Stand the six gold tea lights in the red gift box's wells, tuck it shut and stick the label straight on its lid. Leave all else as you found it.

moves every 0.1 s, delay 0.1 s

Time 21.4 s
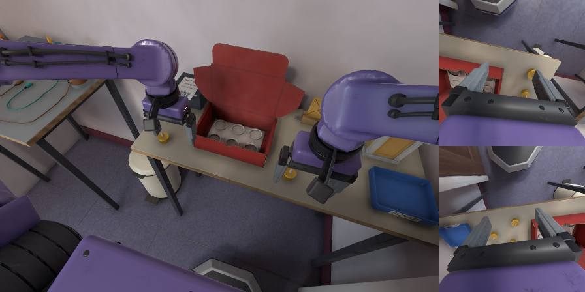C554 R543598295500600500405500530094e580504230 L470610337500600500404500529094e399535297

hold
R500497500 L500497500
R500490500e500491500 L500490500e500491500
R500481500e500482500 L500481500e500482500
R500473500e500474499 L500472500e500474500
R500469499e500473498 L500469500e500472499
R500471499e500474498 L500470500e500472499
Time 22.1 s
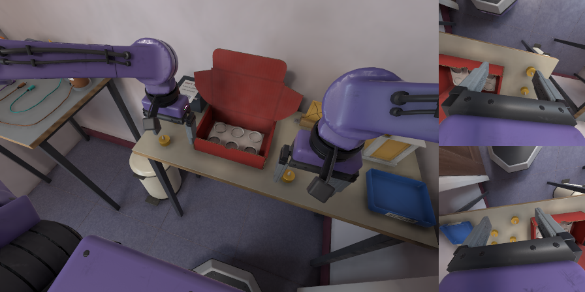C554 R543597295500600500405500530094e580502230 L470609337500600500404500529094e399533296

R500474500e500474500 L500474500e500474500
R500481500e499475504 L500481499e500476502
hold
hold
hold
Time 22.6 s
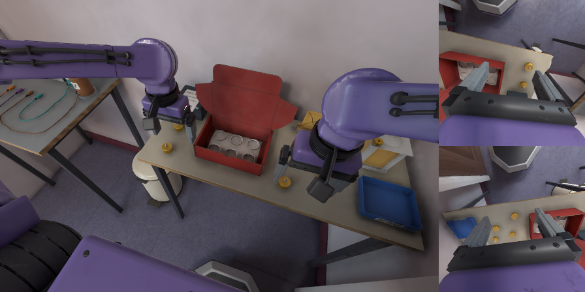C554 R543598295500600500405500530094e580504231 L470610337500600500404500529094e399535297

hold
hold
hold
hold
B500500504
B500500510
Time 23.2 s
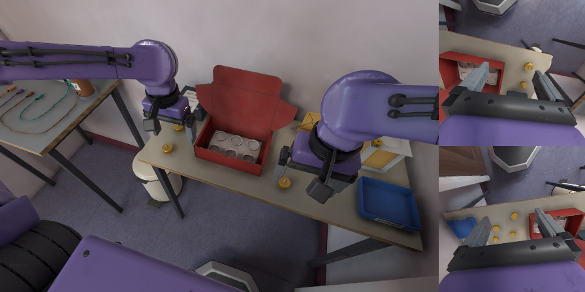C554 R543598295500600500405500530094e580504230 L470610337500600500404500529094e399535297

B500500519
B500500526
L499500500 B500500533
B500500540
L499500500 B500500547
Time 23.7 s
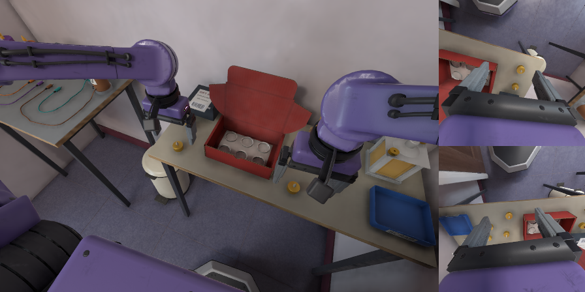C554 R543598295500600500405500530094e580504230 L470610337500600500404500529094e399535297

R499500500 B500500553
B500500558
B500500564
B500500570
B500500575
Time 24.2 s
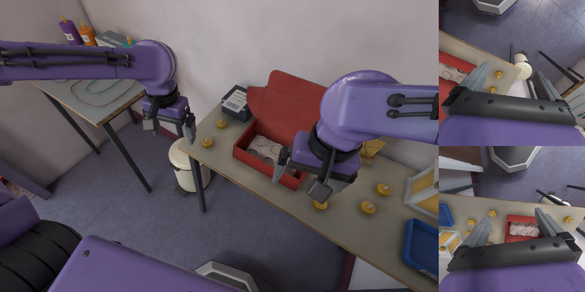C554 R543598295500600500405500530094e580504231 L470610337500600500404500529094e399535297

B500500579
R499499500 L499500500 B500500582
B500500585
B500500588
R500500500 B500500590
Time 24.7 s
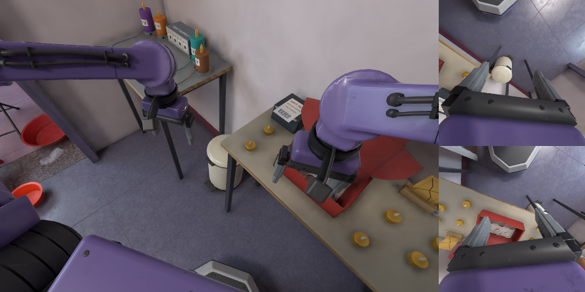C554 R543598295500600500405500530094e580504231 L470610337500600500404500529094e399535297

L500499499 B500500592
B500500593
B500500593
B500500592
B500500591
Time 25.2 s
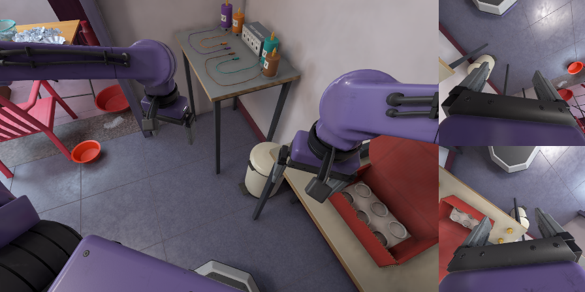C554 R543598296500600500405500530094e580504231 L470610337500600500404500529094e399535296

B500500590
B500500587
B500500584
B500500580
B500500577
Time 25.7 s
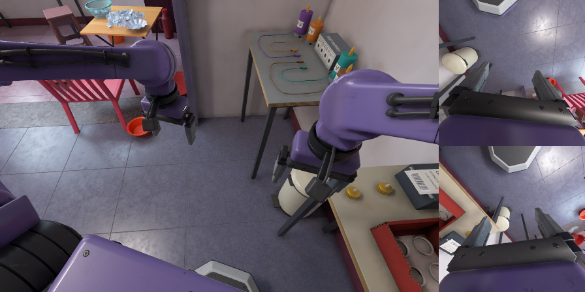C554 R543598296500600500405500530094e580504231 L470610337500600500404500529094e399535296

B500500572
B500500567
B500500562
B500500556
R501500499 L501500500 B500500550
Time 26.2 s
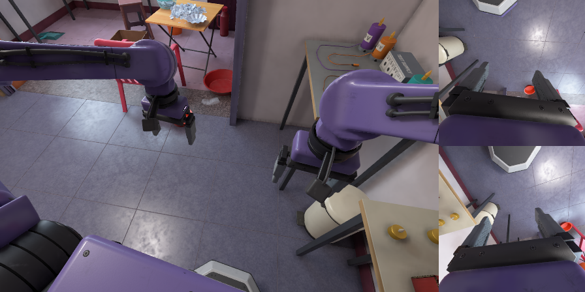C554 R543598296500600500405500530094e580504231 L470610337500600500404500529094e399535296

B500500543
B500500536
B500500529
B500500522
L501500500 B500500514
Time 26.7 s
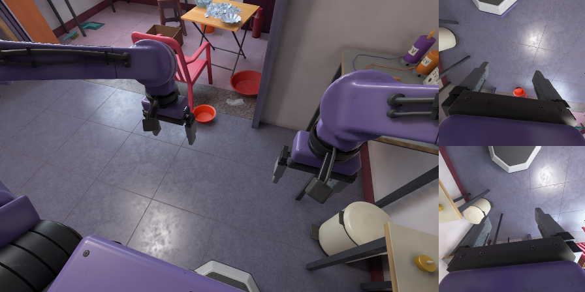C554 R543598295500600500405500530094e580504231 L470610337500600500404500529094e399535297

R501500500 B500500507
B505500502
B516500500
L501500501 B530500499
B543500499
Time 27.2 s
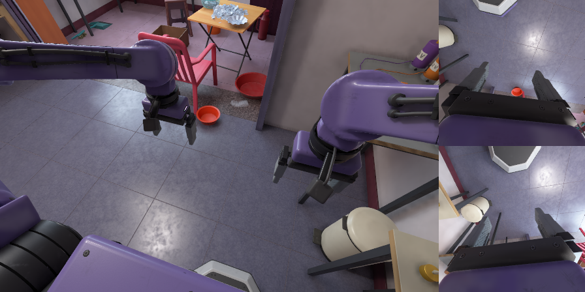C554 R543597296500600501405500530094e580504232 L470609338500600501404500529094e400535299

B554500499
B562500499
B567500499
B569500499
B567500499
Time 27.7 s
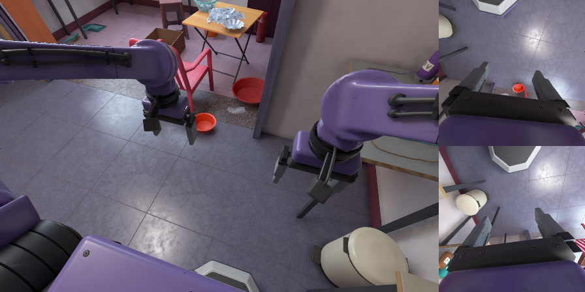C554 R543598295500600500405500530094e580504231 L470610337500600500404500529094e399535297

B562500499
B555500500
B545500500
B532500500
B518500500
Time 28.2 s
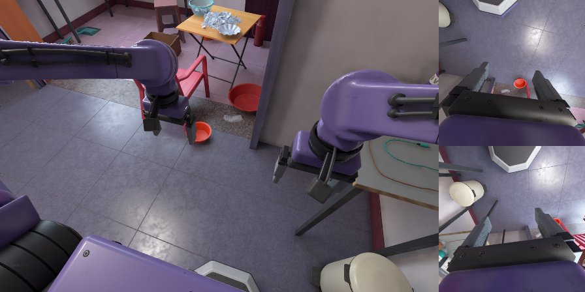C554 R543598295500600499405500530094e579504229 L470610337500600499404500529094e399535296

B507500498
R499498496 B500500494
B499500487
B499500480
B500500473
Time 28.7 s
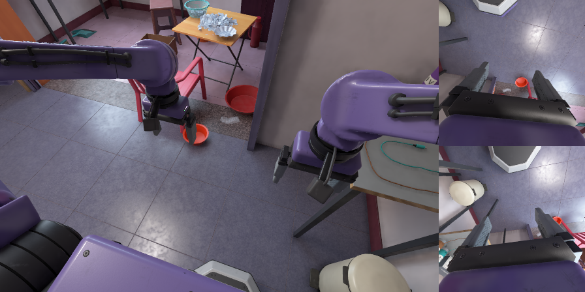C554 R543597295500600500405500530094e580504231 L470609337500600500404500529094e400535297

L502501502 B500500466
R501500499 B500500459
B500500452
L501499499 B500500446
B500500441
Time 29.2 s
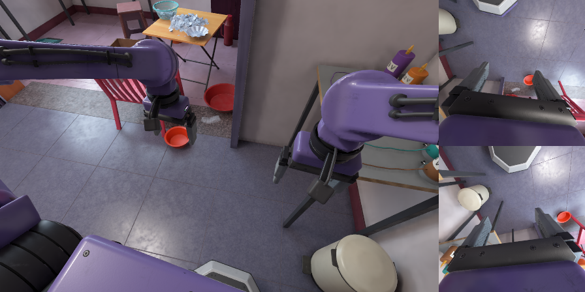C554 R544598295500600500405500530094e580504230 L471610337500600500404500529094e400535297

B500500436
B500500431
B500500426
B500500421
L501500500 B500500418
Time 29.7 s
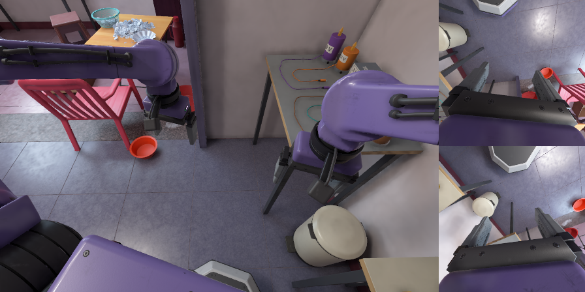C554 R544598295500600500405500530094e580504230 L471610337500600500404500529094e400535297

R501500500 B500500415
B500500412
B500500410
B500500408
B500500408
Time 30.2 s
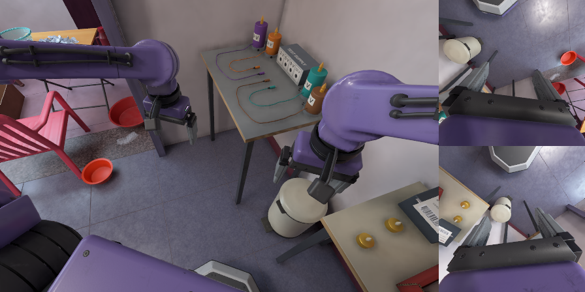C554 R544598295500600500405500530094e580504230 L471610337500600500404500529094e400535297

R500500499 B500500407
B500500407
B500500407
B500500409
B500500411
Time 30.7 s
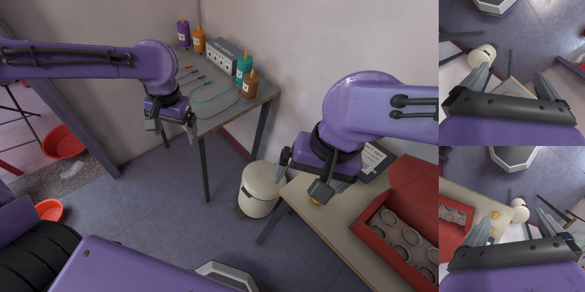C554 R544598295500600500405500530094e580504230 L471610337500600500404500529094e400535297

B500500413
B500500416
B500500420
B500500424
B500500428
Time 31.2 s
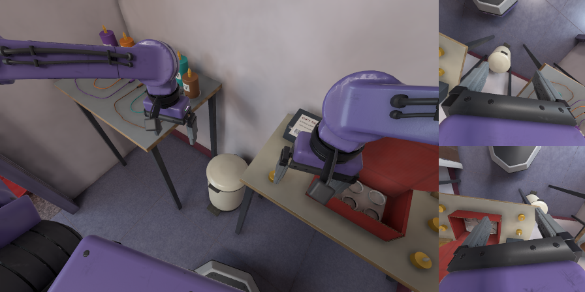C554 R544598295500600500405500530094e580504230 L471610337500600500404500529094e400535297

B500500433
B500500438
B500500444
B500500449
R499500500 L499500500 B500500456
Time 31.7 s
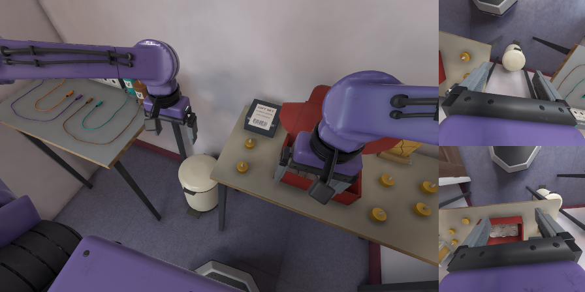C554 R544598295500600500405500530094e580504230 L471610337500600500404500529094e400535297

B500500462
B500500470
B500500476
L499499499 B500500484
R499500501 B500500490
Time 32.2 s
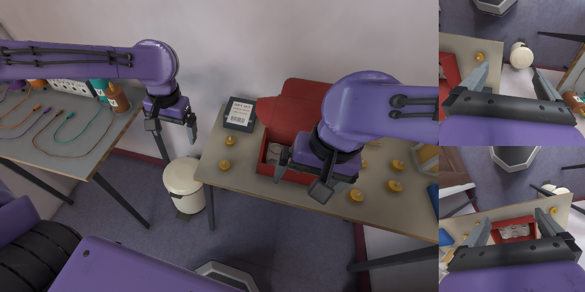C554 R543598295500600500405500530094e580504230 L471610337500600500404500529094e400535297

hold
L499500500
hold
hold
hold
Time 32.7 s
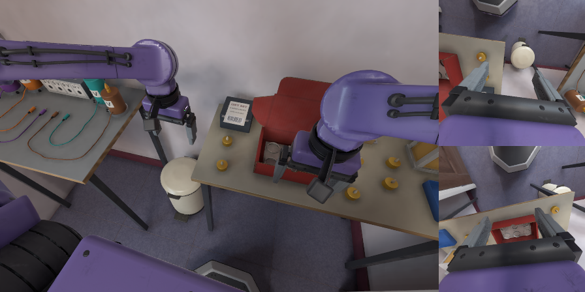C554 R543598295500600500405500530094e580504231 L470609337500600500404500529094e399535297

hold
R501500501
R505501503501498500500e509503502
R511503506502496501500e520507505
R518505509503494501500e533513507
R525508513504493502500e543519509
R532512518506492502500e552528509
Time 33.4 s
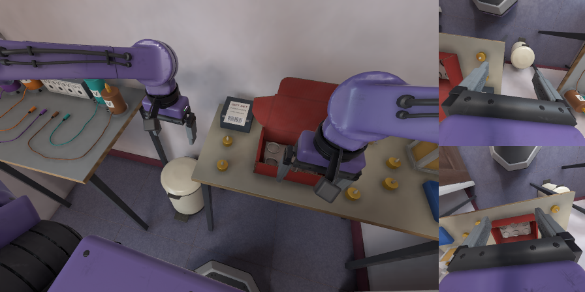C554 R547599298499600502403498525094e589507233 L470610337500600500404500529094e399535297

R539518521508492502500e558536508
R545524524509494501500e562545505
R551530524511496501500e562554500
R556535523512498500500e559561494
R560540520513500499500e554565486
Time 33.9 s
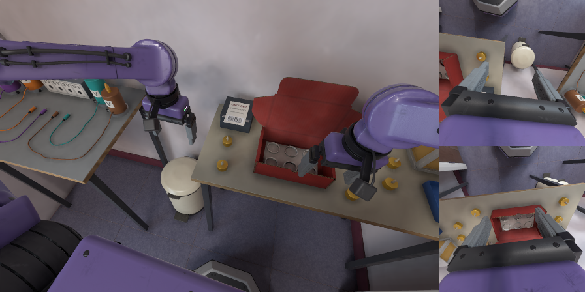C554 R565608307495599514401493515094e615527234 L470610337500600500404500529094e399535297

R561544514512503497500e546566480
R561546507511505496500e537564474
R558546501510506494500e528559471
R554542495508507494500e520552469
R547537491506507494500e514543469
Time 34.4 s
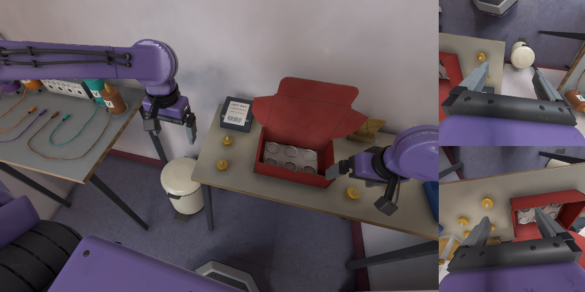C554 R591627312500596530402495518094e631554224 L470609337500600500404500529094e399535297

R538530490505506494500e508535475
R528522491503505495500
R517513494
hold
hold
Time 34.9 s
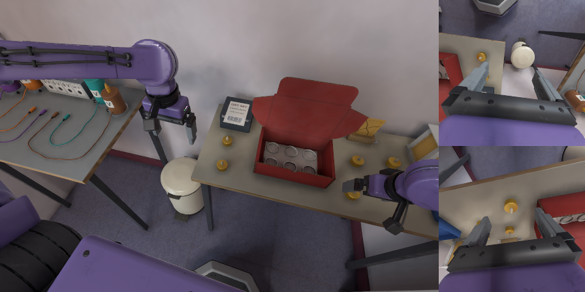C554 R605638308509594534403500525094e634564216 L470610337500600500404500529094e399535297

hold
R500511505500500500478
R500522510500500500462
R501531513
R501530513
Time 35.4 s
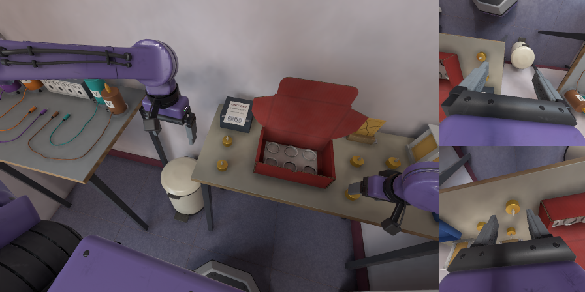C554 R605643310509594534403500526056e633562222 L470609337500600500404500529094e399535297

R501525510501500500500
R501519507
R501511504
hold
hold
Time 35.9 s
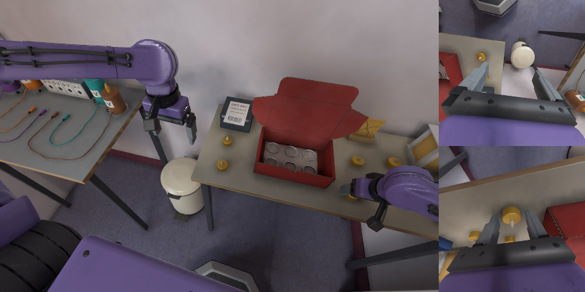C554 R606652314509593535403500526056e633562227 L470610337500600500404500529094e399535297

hold
R500500500500500500474
hold
hold
hold
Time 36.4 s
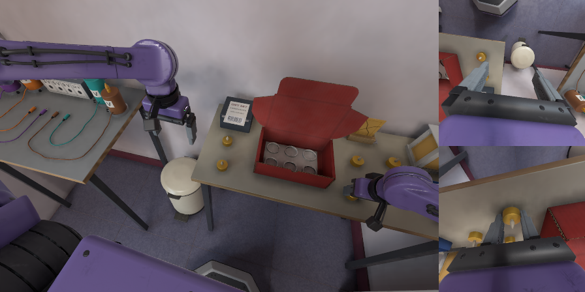C554 R606652314509593535403500526037e633562228 L470610337500600500404500529094e399535297

R499496500
R498477500500500500493
R495456499500500500504
R485446498500501500500e499489488
R470450497500503500500e497485499
R455461498500504500500e493478516
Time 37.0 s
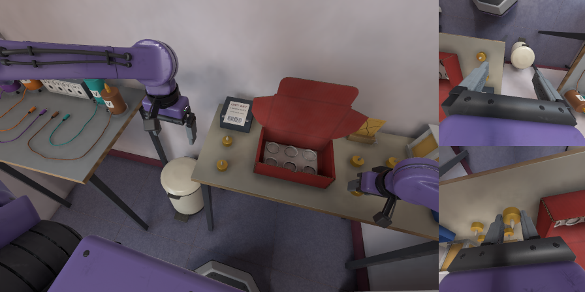C554 R603638314509593535403500526037e632559224 L470610337500600500404500529094e399535297

R445470502500505500500e487470532
R441480513499504500500e480466549
R443487525499503500500e473468559
R450494535500501500500e469476560
R457498540501499501500e469485554
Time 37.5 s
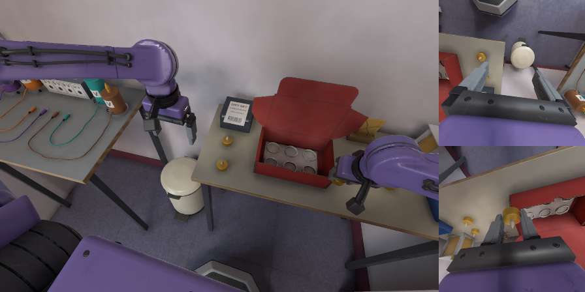C554 R580628318512593533405501532037e624545243 L470610337500600500404500529094e399535297

R462502545501497501500e468494551
R464504550e466500550
R463506554501497500500e463506550
R463507558501497500500e460511549
R464507558501497500500e460515545
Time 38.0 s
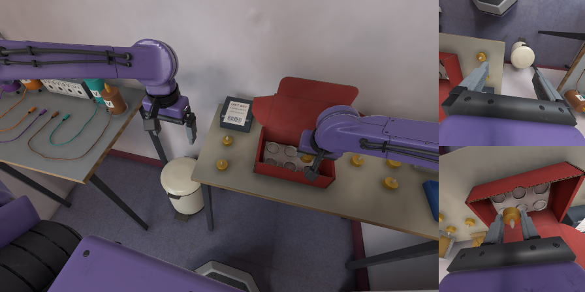C554 R563629339511593534405501530037e608545266 L470609337500600500404500529094e399535297

R467506556501497501500e460518540
R474505544e468516529
R482503532e477513519
R490501517
R497500508501499500500
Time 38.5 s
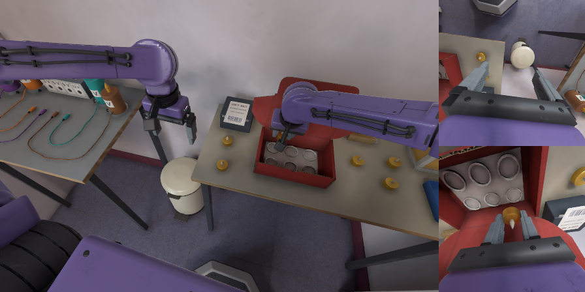C554 R551631358510593534404500527037e595551278 L470609337500600500404500529094e399535296

hold
hold
R501500500
hold
hold
hold
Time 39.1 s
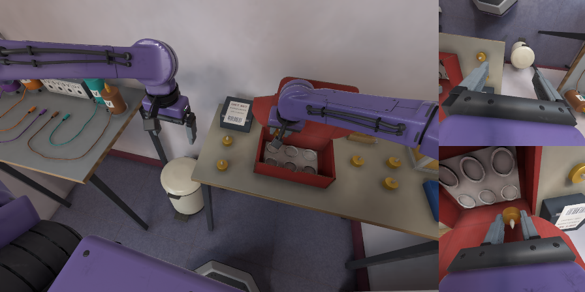C554 R551631359510593535403500526037e594551278 L470609337500600500404500529094e399535297

R501500499
hold
R501500500
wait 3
R499514499
R498528498
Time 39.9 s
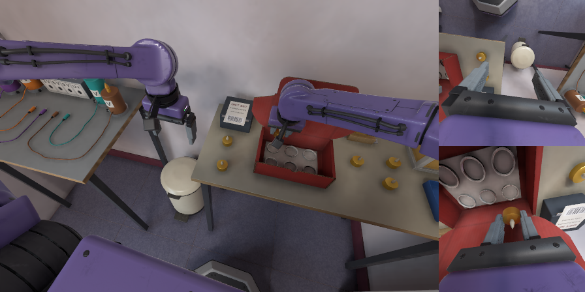C554 R551632359510593535403500526037e594551278 L470609337500600500404500529094e399535297

R498539497e496518508
R498537498e497518507
R499530498e498515505
R500521499e498512504
R500515499
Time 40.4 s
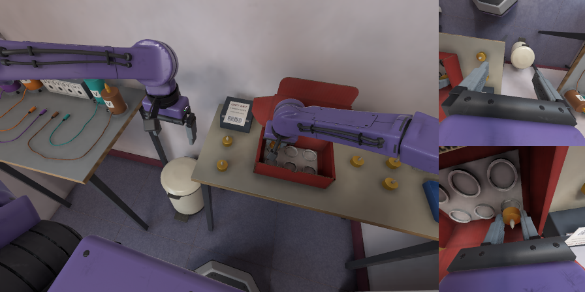C554 R550647358510593535403500526037e593558281 L470610337500600500404500529094e399535297

R500513499
R500509499
hold
hold
R500500500
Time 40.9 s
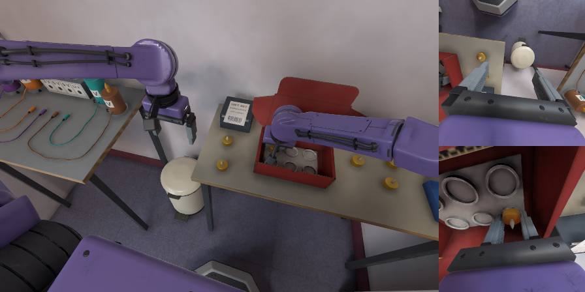C554 R550650358510593535403500526037e593560281 L470609337500600500404500529094e399535297

hold
R500500500500500500510
hold
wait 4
R500496499
R502479491
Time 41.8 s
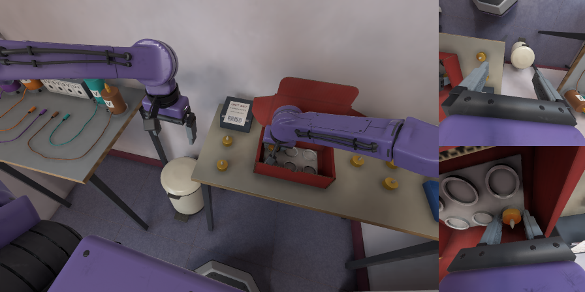C554 R550650358510593535403500526047e592560281 L470609337500600500404500529094e399535297

R506460482500500500503e517472484
R518452479e526469476
R531456480500500500503e532475471
R545462484e535481467
R553466486499500500503e537487464
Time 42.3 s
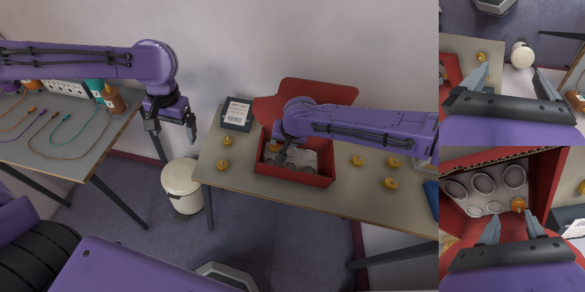C554 R557634352510593536403500526053e603549272 L470609337500600500404500529094e399535297

R559473487e537493462
R561480487e535500463
R561491488e531505466
R559500490e527509469
R558510491e524514472
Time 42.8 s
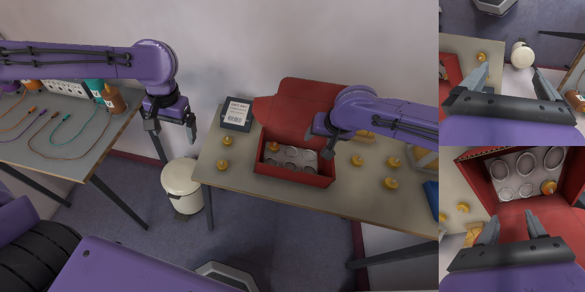C554 R582625346509593535403500526056e618549256 L470610337500600500404500529094e399535297

R558517492
R560523492
R560527493
R556528493e513520484
R549526495e510519488
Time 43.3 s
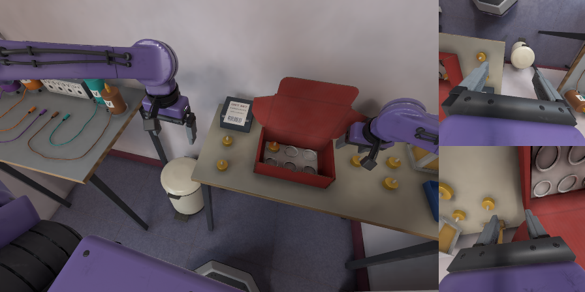C554 R608634343509593535403500526056e626557247 L470609337500600500404500529094e399535297

R538523497
R527520499
R515514499
hold
hold
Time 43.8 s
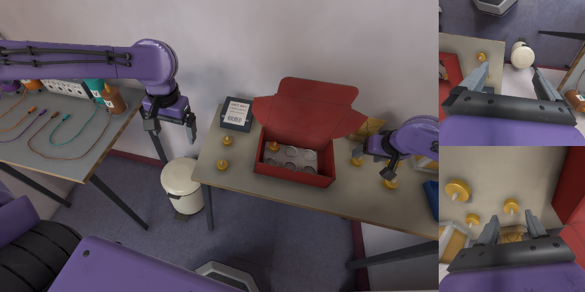C554 R621643342509593535403500526056e627561245 L470609337500600500404500529094e399535297

hold
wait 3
R499499501
hold
hold
hold
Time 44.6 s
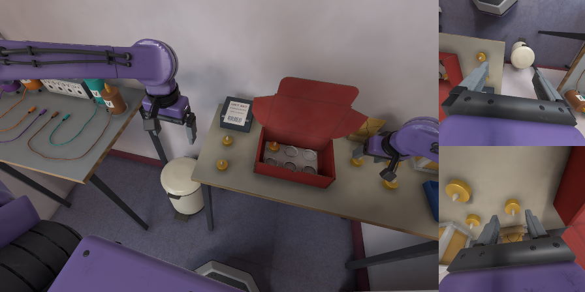C554 R621642342510593535403500526056e627561245 L470609337500600500404500529094e399535297

R499505499
R498510499
R498517502
R500520506
R502521507
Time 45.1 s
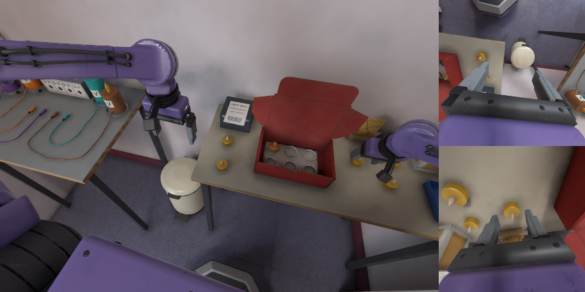C554 R621647343510593535403500526056e627563247 L470609337500600500404500529094e399535297

R502517506
R501511503
hold
hold
hold
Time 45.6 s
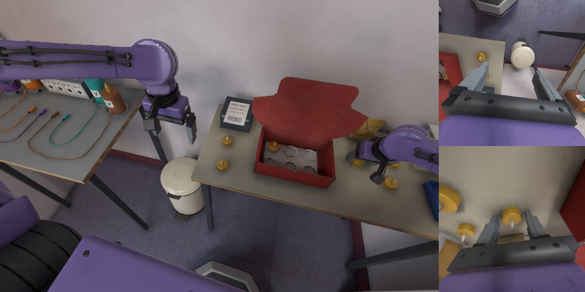C554 R621652344510593535403500526056e626564250 L470609337500600500404500529094e399535297

R500500500500500500475
hold
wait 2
R500496499
R499479495500500500493e505495488
R496460490500500500504
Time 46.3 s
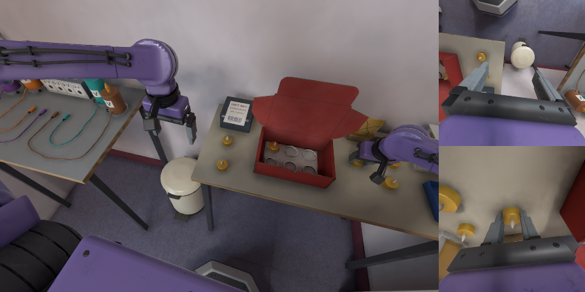C554 R621651344510593535403500526036e626564249 L470609337500600500404500529094e399535297

R489449489
R481451492
R469463499
R458474506e492485511
R449484512e487487521
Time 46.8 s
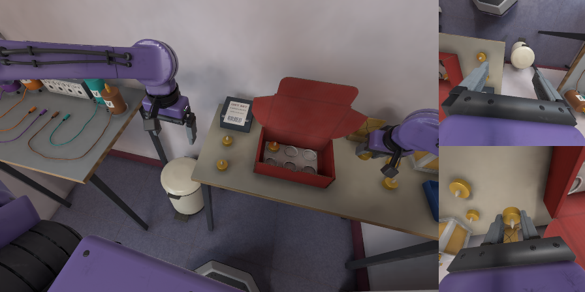C554 R614633341510593535403500526036e626556245 L470609337500600500404500529094e399535297

R444489515e483488527
R443492515e480488530
R444495515e478489531
R441497517e474490533
R438500518e470492535
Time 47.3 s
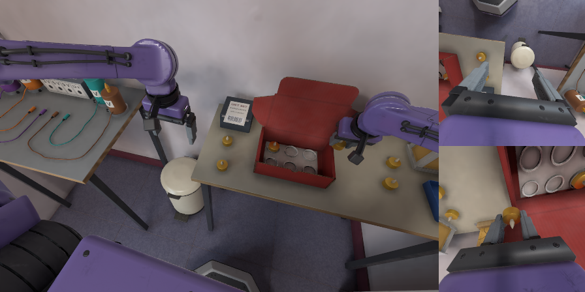C554 R590629347510593535403501526036e618551258 L470610337500600500404500529094e399535297

R441503517e469495534
R450505515e472499529
R463506512
R474507509
R485505505
